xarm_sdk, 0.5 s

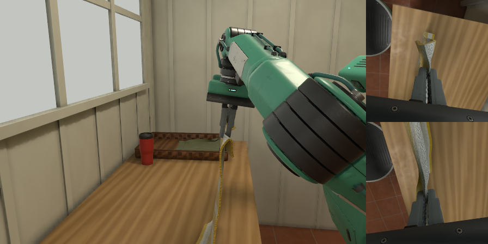R 457 -63 412, 14 0 -99, 99 0 14, 5. L 456 101 408, 14 1 -99, 99 0 14, 4. Base. Camera 441 799 585, 16 -96 -21, -99 -16 -1
right.set_servo_cartesian([457.5, -63.3, 411.8, 171.7, 0.2, 90.2])
right.set_gripper_position(37)
left.set_servo_cartesian([455.8, 100.9, 408.0, 171.9, -0.3, 89.9])
left.set_gripper_position(31)
base.move(0.0, 0.0, 0.0)

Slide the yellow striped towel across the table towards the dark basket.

right.set_servo_cartesian([457.0, -62.4, 459.6, 169.9, 0.1, 90.2])
right.set_gripper_position(0)
left.set_servo_cartesian([455.8, 101.2, 457.1, 169.5, -0.4, 90.1])
left.set_gripper_position(0)
